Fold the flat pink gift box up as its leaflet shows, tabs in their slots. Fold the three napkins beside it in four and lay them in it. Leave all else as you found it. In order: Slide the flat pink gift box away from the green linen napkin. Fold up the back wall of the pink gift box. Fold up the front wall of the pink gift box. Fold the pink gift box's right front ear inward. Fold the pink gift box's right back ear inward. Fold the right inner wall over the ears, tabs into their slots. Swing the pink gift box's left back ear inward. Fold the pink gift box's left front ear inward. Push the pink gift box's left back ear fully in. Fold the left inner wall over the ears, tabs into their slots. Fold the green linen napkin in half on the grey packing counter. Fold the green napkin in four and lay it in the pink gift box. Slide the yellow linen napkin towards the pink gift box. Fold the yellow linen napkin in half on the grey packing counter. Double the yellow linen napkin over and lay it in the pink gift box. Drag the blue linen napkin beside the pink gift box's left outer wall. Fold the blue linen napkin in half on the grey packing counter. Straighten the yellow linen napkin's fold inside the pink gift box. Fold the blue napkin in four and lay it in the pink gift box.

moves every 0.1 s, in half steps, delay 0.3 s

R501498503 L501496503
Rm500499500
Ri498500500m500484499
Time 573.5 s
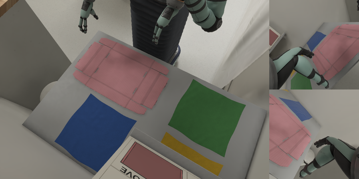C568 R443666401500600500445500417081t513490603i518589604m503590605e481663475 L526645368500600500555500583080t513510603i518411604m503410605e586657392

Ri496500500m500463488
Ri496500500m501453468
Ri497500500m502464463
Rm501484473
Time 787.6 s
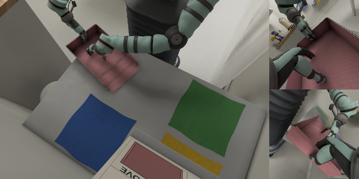C568 R425692402500600500569500428004t513534602i518550605m504551605e432646485 L448692372500600500589500455070t513500605i518419605m503416606e540638355

R513496482500494500500t500514494m500495498 L513464491500502500500t500498499i500506500m500506500
R517496475500492500500 L516464486t500496500i500505500
R520496472500492500500t500513494 L520462478500502500500t500495500i500506500m500507500
R524496469500492500500 L521464475500504500500t500495500i500506500
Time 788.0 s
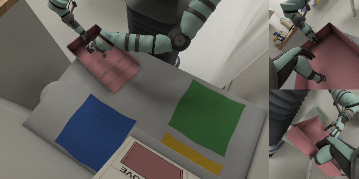C568 R427692400500600500571500429004t513534602i518550605m503551605e432646483 L450685371500600499589500455062t513498604i517425605m503421605e542636351

R527496468499492502500i500493497e503512466 L518470473t500493500i500505500m500507500
R527498468499492502500 L505480476502504501500t500490500i500505500m500510500
R528498465500490500500 L493490479t500489500i500507500m500512500
R527496462500490500500 L477496478500502500500t500489500i500505500m500511500
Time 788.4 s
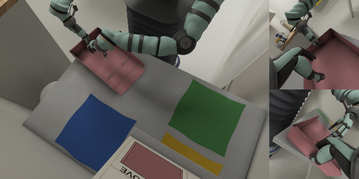C568 R431692393500600500575500434005t513533602i518550605m503551605e431648476 L454678366500600499588500453049t513492604i517432605m503428605e546633346

R529496463500490500500 L463498475498502499500t500490500i500506500m500506500
R528498465500490500500 L459498475500502500500t500491500i500510500m500506500
R530496466500492500500 L461498479500502500500t500495500i500507500m500506500
R530496466500492500500 L466498483t500496500i500509500m500506500
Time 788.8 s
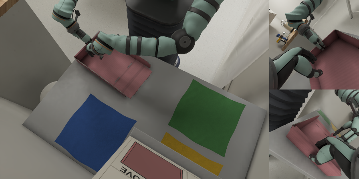C568 R437692385500600500580500440005t513533602i519550604m503551605e431649468 L449677360500600500587500451027t513480605i517439605m503441605e540630347

R529496468500490500500t501513495i499493498 L472498489499502502500t500496500i500505500m500506500
R528496471500492500500e510506465 L483498494t500495500i500505500m500506500
R523496476500494500500 L490500497t500495500i500505500m500506500
R522498477499494502500t501514495i499491498m500494498 L496510503t500495500i500505500m500506500
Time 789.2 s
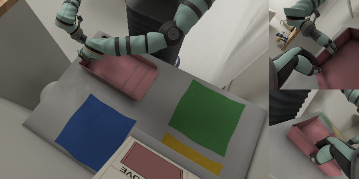C568 R443692377500600500584500445005t513533602i519550604m503551605e431650459 L440677356500600501586500449013t513474605i517449605m503448606e531625352

R518500482499496502500 L501516503t500495500i500506500m500506500
R512498490 L501510503t500494500i500506500e491494505
Lt500498499i500502499m500502499
Rt501515493 L503496499498500499500t501491497i500506497m500504498
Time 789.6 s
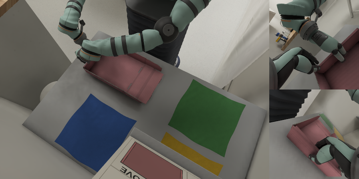C568 R447692372500600500586500449005t513533603i518550605m503550605e433651453 L439680356500600500586500449001t513468605i517454606m503455606e528624355

Lt501487496i499509497m501505498
L504498502t501491497i500505498m500503499
L504502502t501496499i500501499m501500500
L504506500t501497499i500501499m500499500
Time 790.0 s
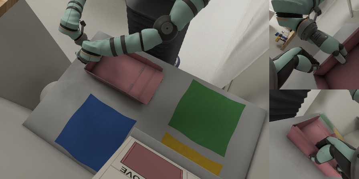C568 R448692372500600500586500449004t513533603i518550605m503550605e433651453 L438680356500600500586499449000t512465604i518459605m503459605e527623355

L504504500t501496499i500503499m500501500e496496500
L504502500e496492498
L504502500e496494500
L504504500t501494498i499505498m500502499e495496502
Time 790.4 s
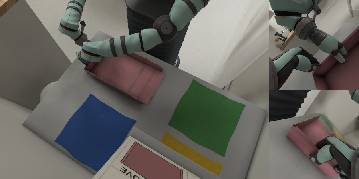C568 R448692372500600500586500449004t513533603i518550605m503550605e433651453 L438682356500600500586499449000t512465604i518457605m504458605e527623355

Lt501488495i498509496m500503498e495498502
L503504499t502483493i498512495m501505497
Lt503481491i498513494m501507497
hold
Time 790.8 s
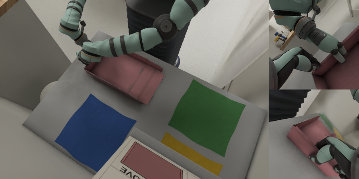C568 R448692372500600500586500449004t513533603i518550606m503550605e434651453 L438682356500600500586500449000t512464604i518458605m503459605e527622355

hold
L504506502
hold
L504508502t502481492i496509496e497498501
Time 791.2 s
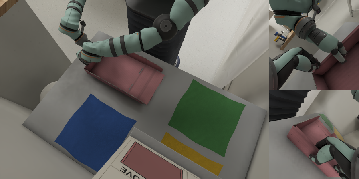C568 R448692372500600500586500449005t513533603i518550606m503550605e434651453 L438682356500600500586500449000t513464604i520461605m504461604e527622355

L504510502e496496500
Li497510495e496500503
Li498512494
Ri499491496 Li500513494
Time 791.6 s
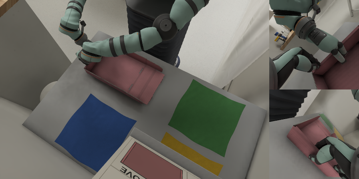C568 R448692372500600500586500449005t513533603i518550605m503550605e433651453 L438682356500600499586500449000t512464604i518459605m504461604e526621354

hold
Rt502518492i499488495m501493497 L503506499t503478489i497513494m500506497
R503500499t504528484i499481491m501489495 L505490498t505468481i497521488m500509495
R503502499t505530482i499480490m501488494 L506470496t506466479i498523486m500510494
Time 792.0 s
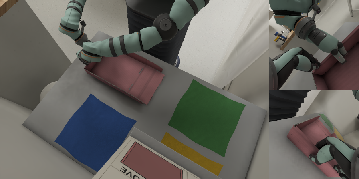C568 R448692372500600500586500449005t513533603i517550605m503550605e433651453 L438682356500600499586500449000t512464604i518459605m504461604e526620354

R502500501i498480490m501488494 L509468491502494501500t504481491i498514493m500504497
Ri496481491 L519480485502488501500t504479489i498513493m500506496
L535488475500484500500t505477488i498514493
L550490462500482500500t505477487i497514492
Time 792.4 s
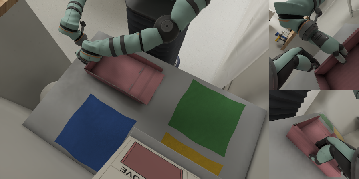C568 R448692371500600500586500449003t514534602i520549605m504550605e434651453 L439678355500600500587500451000t511460603i518462604m504461604e529619350

Ri498480490m499487494 L564492447500480500500t504486493i498510495m501504497
L576492437500480500500t503498499i499502499m501500500e579496448
L580494432500480500500t504487494i498508496m502504498e582492451
R502500501500500500500 L581496431502478501500t501497499i499501500m501501500e581494462
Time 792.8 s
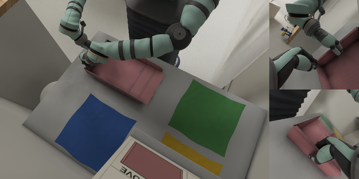C568 R448692372500600500586500449003t513534602i518550605m504550605e434651453 L449677346500600500593500463000t511459603i518462604m502460604e541620340

L578498431502480501500t502491496i500506498m500503499
L575498434500486500500t501500499i501501500m499500500
L573500433501488498500t500504501i501498501m500499501
L573502433501488498500t500504501m500499501
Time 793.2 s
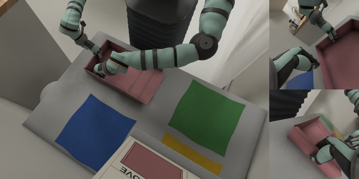C568 R448692372500600500586500449003t512534602i517549605m501550605e434651453 L466676331499600500598501479000t511459603i519460605m503459605e560618331

L568504438500488500500t500502500
L564504442500488500500t499502500
L555504451498490499500
R500500500 L547506463498492499500t499501500i501500500
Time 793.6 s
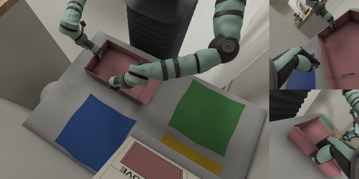C568 R448692372500600500586500449003t512534602i517549605m501550605e434651453 L482677316500600500599500488000t511461603i520459605m503459606e574618328

L537516474500494500500
L528528480500496500500
L520540486i500499500
L515542492
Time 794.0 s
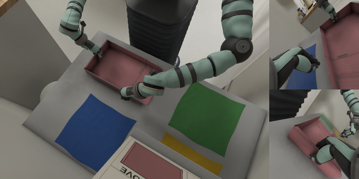C568 R448692372500600500586500449003t512534602i517549605m501550605e434651453 L493679307500600500600500494000t511461602i520460605m503459606e582618328

L509526495
L503506499
Lt499500499m499499500
L501498503
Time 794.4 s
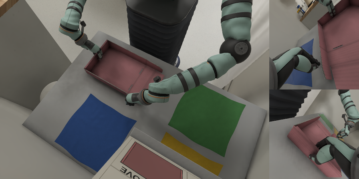C568 R448692372500600500586500449003t512534602i517549605m501550605e434651453 L496688305500600500600500495000t511461602i520461605m503459606e582623330

hold
Li501497501
Rt504529483i500479490 L505496507
L514496518t499501500
L519498529
L523498536
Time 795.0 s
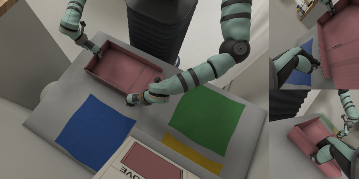C568 R448692372500600500586500449003t512534602i517549605m501550605e434651453 L496688305500600500600500495000t510461601i520461605m502458605e583623330

L523498540
L518498545
L509498549e518494500
L502498550
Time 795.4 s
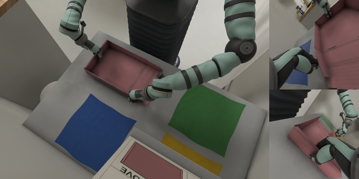C568 R448692372500600500586500449003t512534602i516549605m501550605e434651453 L500688311500600499600500495000t510462601i520460605m502458605e590622331

L494498548
L486498547
L478498545
L472496540
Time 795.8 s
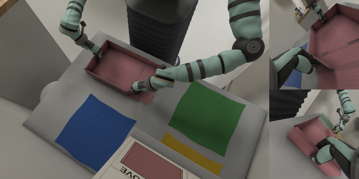C568 R448692372500600500586500449003t511534602i516549605m501550605e434651453 L502688321500600499600500495000t510462601i520460605m502458605e593622331

L466496532
L464498527i501499500m501500500
L463498520t499500500
L465498512
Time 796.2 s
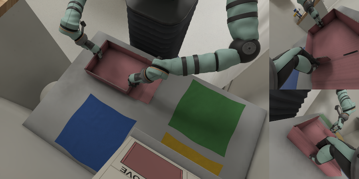C568 R448692372500600500586500449003t511534602i516549605m501550605e434651453 L497688330500600500600500495000t510462601i520460605m502458605e589625332

L472496506
L479496503
L486498502
hold
